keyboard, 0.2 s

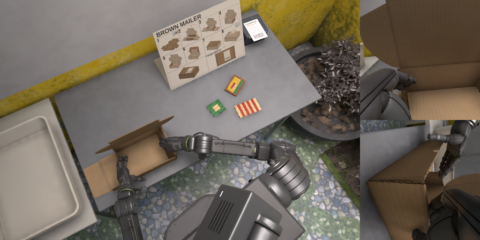R -52 1214 369, -31 73 61, -91 -3 -42, 10, tips 11 36 100, 14 59 105, 3 57 105, -10 55 102, -24 56 92. L -189 1213 250, 37 77 53, 67 17 -72, 81, tips 13 23 96, 17 -100 99, 3 -103 97, -10 -104 94, -24 -99 77. Base. Camera 2050, 0 93 36, 100 0 0

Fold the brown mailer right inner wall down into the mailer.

R> d2 f5 w1 e1 l1 x10 L> ring 0 1 1
